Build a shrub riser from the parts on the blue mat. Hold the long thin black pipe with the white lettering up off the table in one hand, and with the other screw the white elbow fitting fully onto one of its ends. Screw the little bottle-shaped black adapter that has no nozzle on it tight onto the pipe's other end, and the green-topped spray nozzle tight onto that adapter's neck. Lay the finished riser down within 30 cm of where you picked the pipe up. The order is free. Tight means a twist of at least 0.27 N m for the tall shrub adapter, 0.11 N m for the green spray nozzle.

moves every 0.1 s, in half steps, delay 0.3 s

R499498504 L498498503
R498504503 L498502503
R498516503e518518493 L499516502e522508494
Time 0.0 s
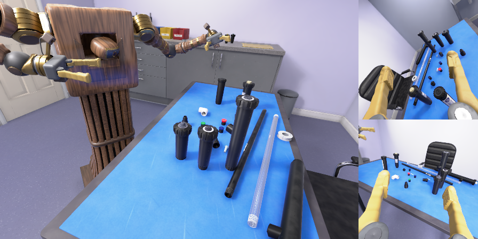C530 R433540394599507509507517402100e320489376 L550528491496508400409542507100e485552574

R498534503e516536492 L499534502e522528494
R499552504e519554492 L499552502e520544493
R499566504e522564487 L499564502e518552493
R499564504e521564488 L498564503e518550493
R498560503e520562490 L498560503e519550494
R498554503e516558492 L498556503e522548494
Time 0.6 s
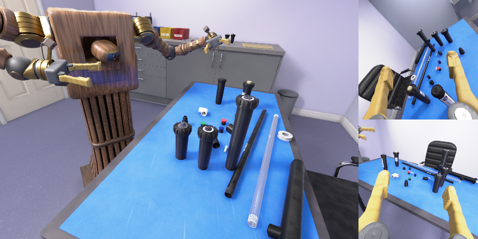C530 R433545394599507509507517402100e320494376 L550532491496508400409542507100e485556574

R498554503e516558492 L499554502e522548494
R498552503e515556494 L499552502e522546494
R499546504e514554495 L500546503e523544492
R499534504e511542498 L500534503e525536493
hold
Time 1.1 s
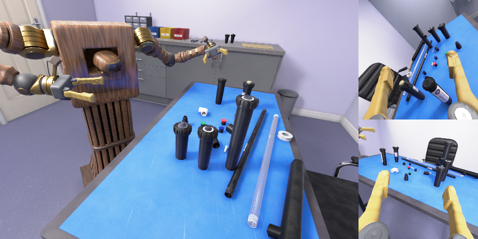C530 R433558394599507509507517402100e320508375 L550546491496508400409542507100e485570574

hold
R498500503
hold
L498500503
hold
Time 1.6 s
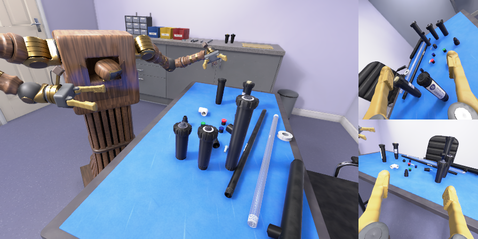C530 R434564394599507509507517402100e320513376 L550551491496508400409542507100e485575574

L497498500500500500460
L500502493503498500460
L504506478507498498460
L509514452515496496460
L516524425524494495465
L524532398533490492500e578434483
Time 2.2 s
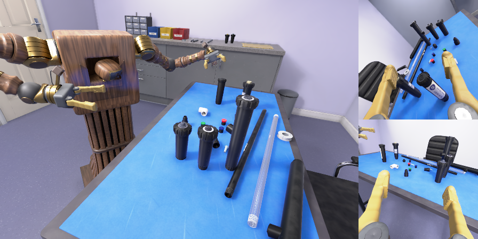C530 R433564394599507509507517402100e320513376 L550552490496508400409542507075e485575574

L527540380542490491500e595416473
L531544371548488489500e610400459
L531548368551490488500
L532550367554490488500
L532552367557492487500
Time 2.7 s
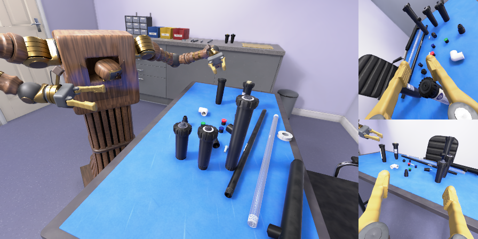C530 R433564394599507509507517402100e320513376 L554557472502528404411544511030e493567573

L533552368560492487500
L535552369561492485500
L535552369562494484500
L535552372563494482500
L535550372562496481500
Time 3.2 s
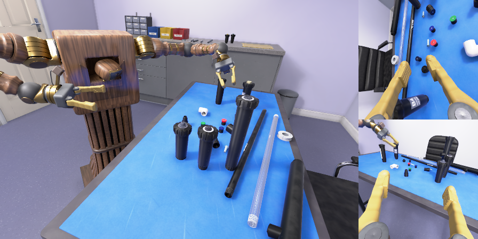C530 R433564394599507509507517402100e320513376 L561568446510562422414544524030e515546559

L534550373560496480500
L533550375557496480500
L532550377553496479500e487476239
L528552391544496481500
L523552412533498482500
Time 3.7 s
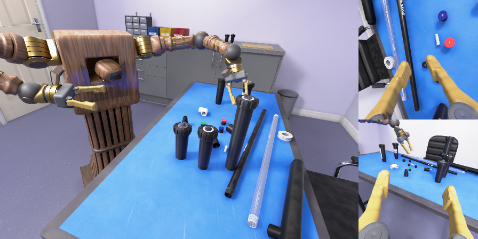C530 R433564394599507509507517402100e320513376 L569579419520587455418540540030e530527523

L516546442521498488500
L511536466
L505522486505500496500
hold
L498502503
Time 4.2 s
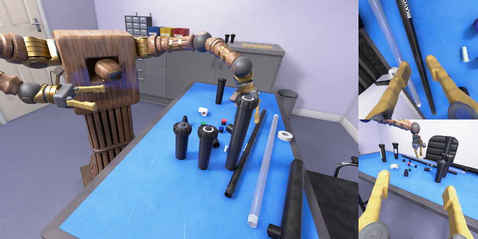C530 R433564394599507509507517402100e320513376 L575590400530593479421537549030e527524485

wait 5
L495496506
hold
hold
hold
L499504504
L503514502
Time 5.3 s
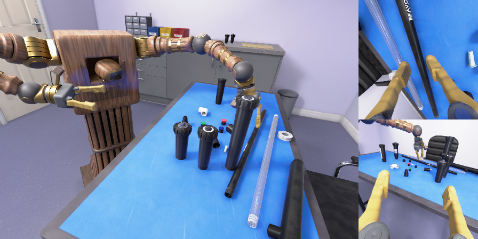C530 R433564394599507509507517402100e320513376 L576592398531593480422537550030e526526480

L506530499498498499500
L510542497
L510546497
L508540499
L504528501
L500514503
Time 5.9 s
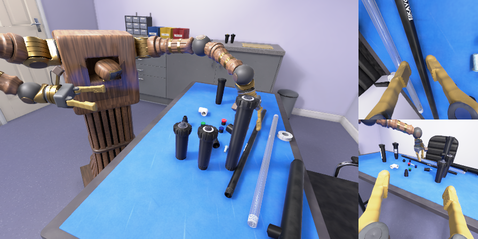C530 R433564394599507509507517402100e320513376 L577596398531593480421537549030e525528478

L498506506
hold
hold
hold
L496502505501500498470
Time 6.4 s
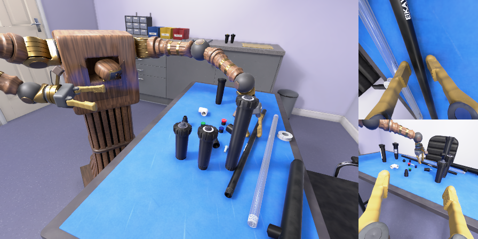C530 R433564394599507509507517402100e320513376 L579602396531593480421537549030e524532475

hold
hold
hold
hold
hold
R499498502500500500460 L495492506500500497500
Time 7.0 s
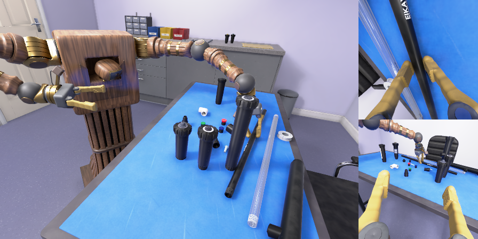C530 R433564394599507509507517402100e320513376 L579602396532593480421537549019e524532474

R499498502500500500460 L496486505498498496500
R498498503500500500460 L500470503496496492500
R498498503500500500460 L506450499492494487500
R498500506500500500469 L512424497489492482500e491488486
R499500504 L516402492485492476500e493480490
L518380493486490475500
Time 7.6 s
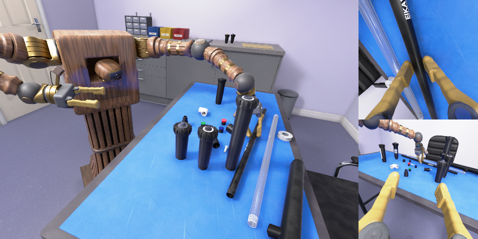C530 R433564394599507509507517402049e320513376 L580599396535591479422541547019e524530475

R498498506 L515364494486492475500
R499496514497494500500 L511354496487494478500
R502492531493484500500 L507350498487494478500
R507488558487466500500 L502348497485494479500e480460483
R508486580480452503500 L496348492483494480500e480464483
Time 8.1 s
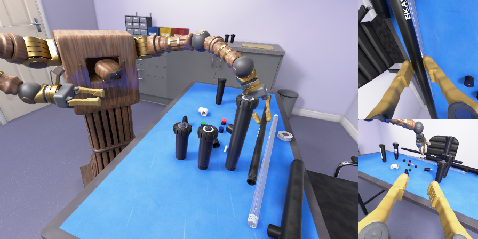C530 R434564394599507509508517402038e320513376 L584577393551582474427557538019e524520480

R507490598471438506500 L484352485475494479500
R506498602460432510500 L470358480470494480500
R503512590448434516500 L448366476467496481500
R504522568438444519500 L429376472469500482500
R509524534428460516500 L406394472475504484500e477466491
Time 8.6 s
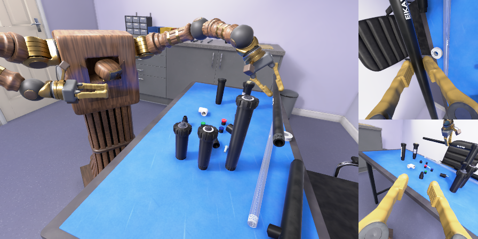C530 R435562406593511535535506406038e323510376 L584550391562572467434570528019e522510483

R522522504420474510500 L387412474481508486500e478470486
R539510474417492498500 L371434476488512489500e478474483
R555496459418504486500 L366452480496514492500e482484477
R557482457430512480500 L375472484501514496500e488498469
R552472454444516478500e460656423 L392486487506514499500e493508462
